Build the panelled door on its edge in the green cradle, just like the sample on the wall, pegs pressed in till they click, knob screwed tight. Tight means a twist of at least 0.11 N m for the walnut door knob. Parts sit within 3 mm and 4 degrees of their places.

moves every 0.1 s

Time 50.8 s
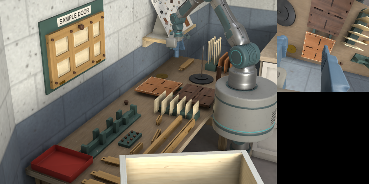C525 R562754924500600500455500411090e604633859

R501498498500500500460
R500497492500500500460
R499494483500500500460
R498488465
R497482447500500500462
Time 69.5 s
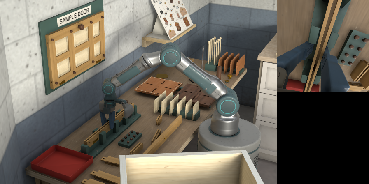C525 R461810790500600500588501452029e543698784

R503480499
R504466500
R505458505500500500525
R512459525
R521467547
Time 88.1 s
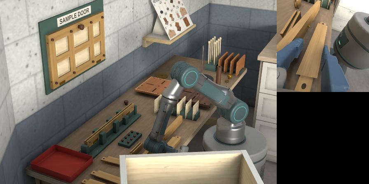C525 R543820747539557572588500452057e556699720

R499493494
R497488486500501501497
R494484482500505505500
R492483483500511511500
R495486490500518519500
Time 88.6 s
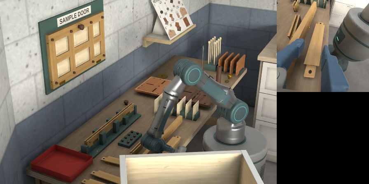C525 R540814740540561568582510443054e559695721

R498490496500524524500
R500492501501528526500
R499492501501530526500
R500493501501531526500
R499492501501531524500
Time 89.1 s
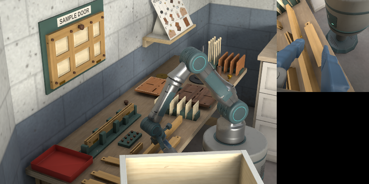C525 R539810740538579549529540413054e566685731

R498493502501532523500
R498493503500533522500
R498493504500533520500
R497494504501534519500
R496495504501535518500
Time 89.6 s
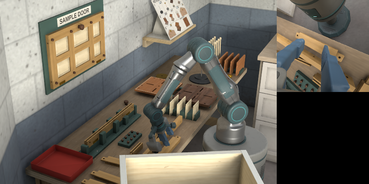C525 R537808742529591529458539418054e575676741

R496495504501535517500
R497495505500535515500
R497495506500536514500
R496495506500537514500
R496496506499537513500
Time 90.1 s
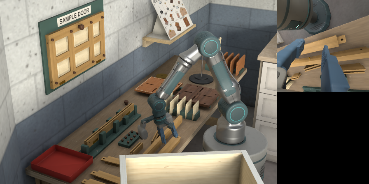C525 R535806744518598513409521465054e583671749

R496497506499537512500
R496497507499537511500
R496497507498538510500
R496498507498537510500
R496502506498532508500
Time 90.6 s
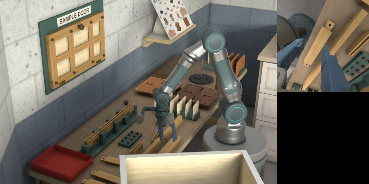C525 R532805748503600502405503532054e590668754

R497505504498524506500
R498509503499513503500
R501510501500505501500
R501506500
hold
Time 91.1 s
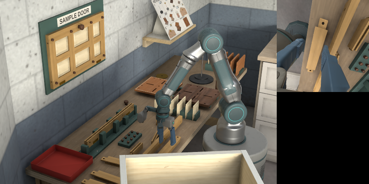C525 R531809749500600500412500548054e588669754

hold
hold
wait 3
R501503501
R500509501
R499516501
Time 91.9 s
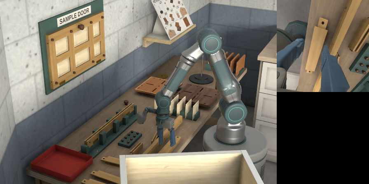C525 R531812749500600500412500548054e586670754

R499522501
R500525501
R500524501501500501500
R502517500
R503510499
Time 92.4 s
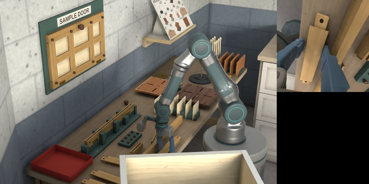C525 R531824749500600501412499548054e575675753

hold
R502500500
hold
R502499500500500500460
R502499500500500500460
R501499500500500500460
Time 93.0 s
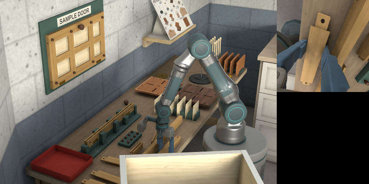C525 R531824749499600501412499548044e575675752

R501499500500500500490
R501499500500500500490
R501499501500500500490
hold
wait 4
R501487500
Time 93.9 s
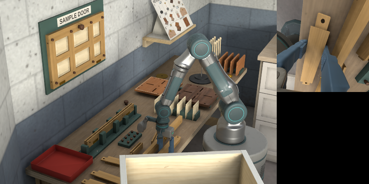C525 R531824749499600501412499548044e574675753

R500474500500499500500
R498465499501493500500
R495464497503486500500
R490469495506475501500
R486475494509466502500
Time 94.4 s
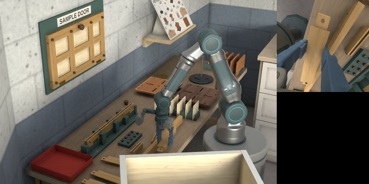C525 R529809748498600505404496528044e587669753

R483479493510462502500
R482479493511461502500
R481479494511461501500
R480479495512462500500
R478480497514463500500
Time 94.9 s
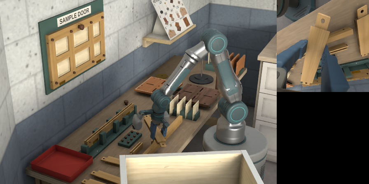C525 R518798744486597520410496457044e591668749

R477480498515463499500
R476480498517463499500
R475480499518464498500
R474480500519465497500
R473479500520466497500
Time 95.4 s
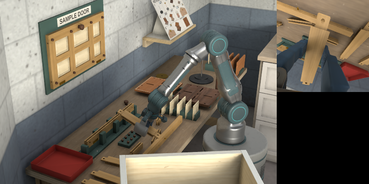C525 R505789743471589535457521412044e590669745

R473480501522466496500
R473480501523467496500
R472480501524469495500
R471480501525470495500
R471480502527470494500
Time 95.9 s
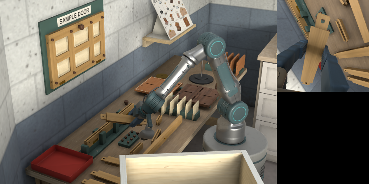C525 R489779744454575548515560421044e587671742

R471480502528471494500
R471480502529473494500
R470480503530475493500
R469480503531476493500
R469480504532477493500
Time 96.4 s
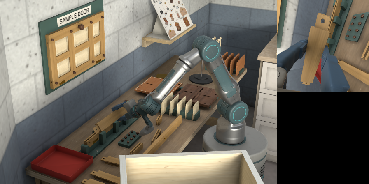C525 R473769745437554556552583479044e581674739

R469481504534479493500
R469481504535480493500
R469481504535482492500
R469481504535483493500
R468482505536485493500
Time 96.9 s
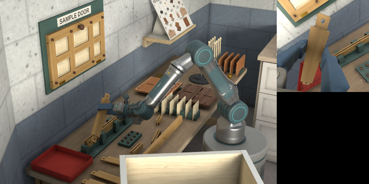C525 R455760747423528557560563549044e572679737

R467482506537486494500
R467482506538488494500
R468484506537489495500
R474492505530491496500
R481501506521494497500
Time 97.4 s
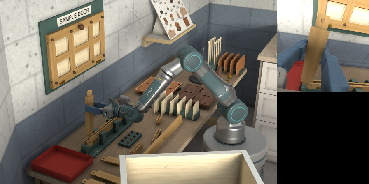C525 R438753750413503550550509586044e561686738

R489507504511497499500
R495509503
R500505501
R502501501
hold
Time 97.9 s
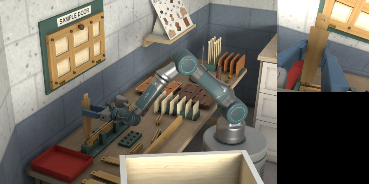C525 R434756751412499547547500588044e557690738

hold
hold
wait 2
R501501501
R501505501
R501508501
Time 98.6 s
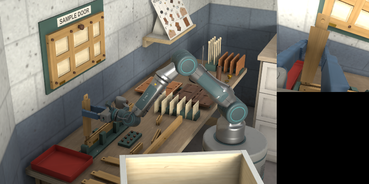C525 R434758751412500547547500588044e556691738

R502509501500501499500
R502511501
R501512500
R501511500
R502509500
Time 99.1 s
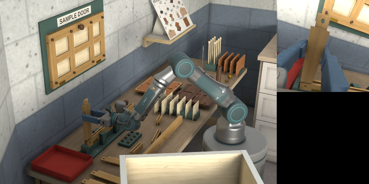C525 R434765751412500548548500588044e553694737

R502505501
hold
hold
R501499500500500500510
hold
hold
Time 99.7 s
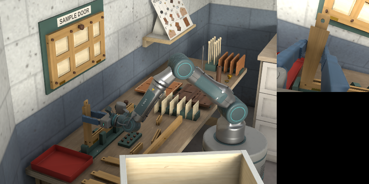C525 R434766751412500548548500588053e552695737

hold
hold
hold
R509498498
R519498496500500500470
R531499499497502499500
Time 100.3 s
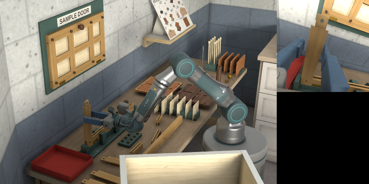C525 R439766750412501548548500588054e554693736

R541502507493505498500
R548505524488510497500
R552508541483514495500
R553509550480516494500
R553510551479516493500
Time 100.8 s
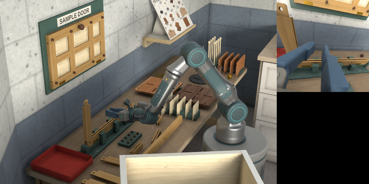C525 R465770766424522562565518574024e567682741

R554510549479516493500
R554510549479516493500
R554510548479516493500
R554510548479516493500
R554510547480516493500
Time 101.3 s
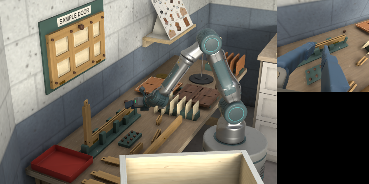C525 R493776791446553565584532544024e586670753

R554510547480516493500
R552510544481515494500
R550509542481515494500
R548508540482514494500
R546507539483513494500
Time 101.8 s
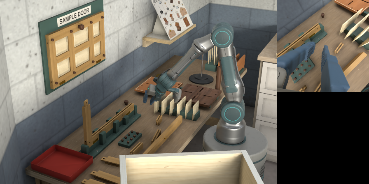C525 R519781813468578553594531510024e604665762

R544507537483513494500
R542507535484513495500
R541507534484512495500
R542506534485512495500
R543506535484512494500
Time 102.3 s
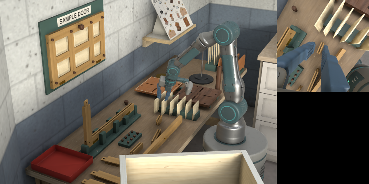C525 R541786832485593533596522481024e609664768

R544506536484513494500
R547507538482514494500
R549508539482514494500
R544510535484512494500
R535512528487510495500
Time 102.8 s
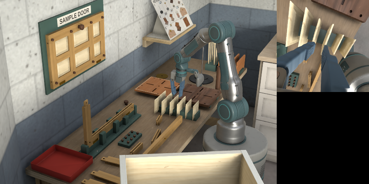C525 R564790851498600504589503456024e606667784

R520512515493506496500
R508511504
R501506498
hold
hold
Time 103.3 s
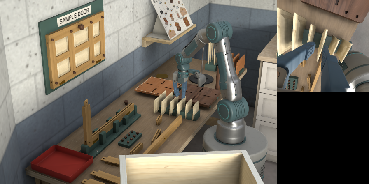C525 R567794854501600500588499452024e604670791

R501499499
hold
hold
R500499498
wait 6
R502505497500500501500
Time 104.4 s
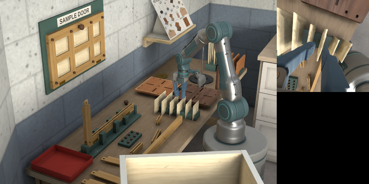C525 R567795853501600500588499452024e604670791

R504513495
R504519496500500501500
R501521498
R500523499
R500521499
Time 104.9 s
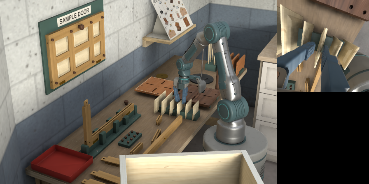C525 R568805852500600500588500452024e602672796

R500515499
R499508500
R499503500
hold
hold
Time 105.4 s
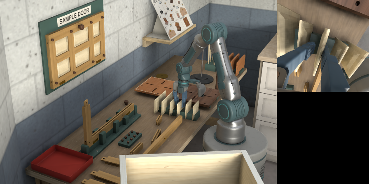C525 R568810853500600500588500452024e600674799

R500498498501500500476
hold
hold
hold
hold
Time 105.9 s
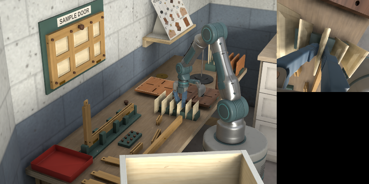C525 R568810853500600500588500452013e600674798

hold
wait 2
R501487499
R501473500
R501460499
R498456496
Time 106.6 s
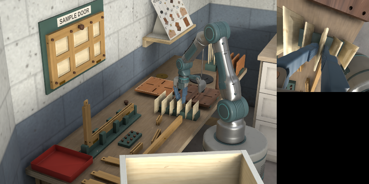C525 R568800853499600501588501452014e603671793

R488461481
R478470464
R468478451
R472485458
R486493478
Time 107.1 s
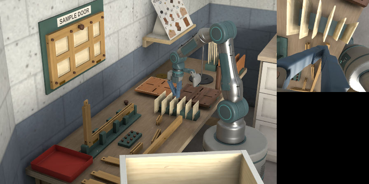C525 R556785836500600501588501452000e607666777

hold
hold
R513504519500500500524
R525509537
R530514543
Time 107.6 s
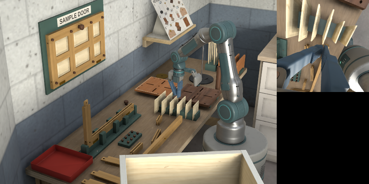C525 R561787843500600501588500452012e606667781

R525516537500500500500
R516515522
R506512507
R501506499
R500502498
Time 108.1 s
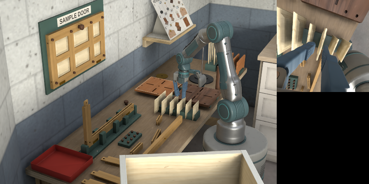C525 R568794853500600500588500452024e605669790

hold
hold
hold
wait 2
R502506499
R503514498500500501500
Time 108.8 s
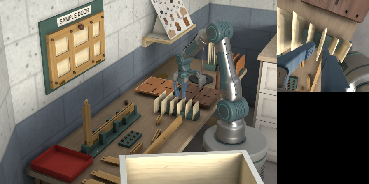C525 R568795853500600501588500452024e605669790

R502520498
R501521498
R500522499
R500521499
R500515499
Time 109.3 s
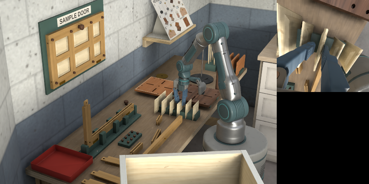C525 R568807853499600500588501452024e601673797

R499508500500500500500
hold
hold
R500499499
R500499499500500500476
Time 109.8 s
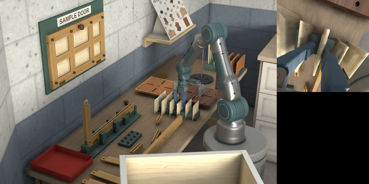C525 R568810853499600500588501452024e600674799

hold
hold
hold
hold
hold
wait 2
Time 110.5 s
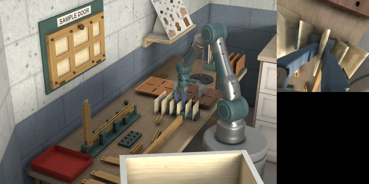C525 R568810853500600500588500452013e600674799

R500487499
R500473499
R501460499
R499456496
R489460482
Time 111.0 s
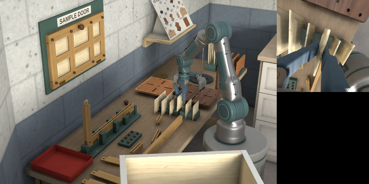C525 R568798853499600500588501452013e605670790

R477469464
R468477451
R463481445
R458484445
R455486447
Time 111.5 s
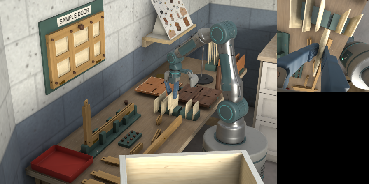C525 R550784829500600501588501452013e607665774

R451489450
R449490452
R446492454
R445493455
R443495457
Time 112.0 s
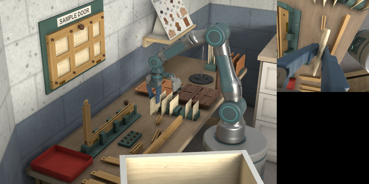C525 R523779805500600501588500452013e597667770

R442496458
R440497460
R440498462
R439499464
R438500466
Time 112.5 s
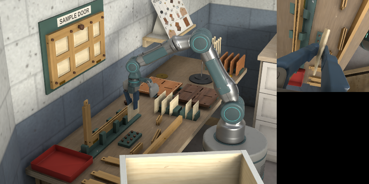C525 R491778784500600500588500452013e576675767

R436502468
R435504471
R434506474
R436508476500500502500
R448511479
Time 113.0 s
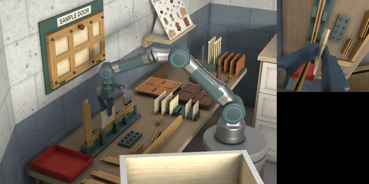C525 R457780769500600500588500452013e550694763

R463514484
R480513490
R491511494
R498505497
hold
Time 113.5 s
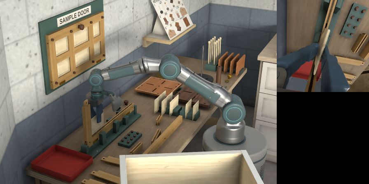C525 R446786764499600500588501452013e541705760

hold
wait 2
R502499502
R502498503
R502498502
hold
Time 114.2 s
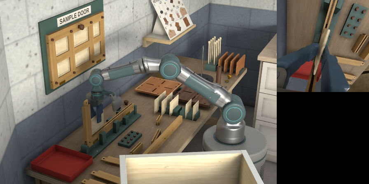C525 R446786764499600500588501452013e541705761

hold
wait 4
R501501500499500499500
R500504500
R500506500499500499500
R500504498
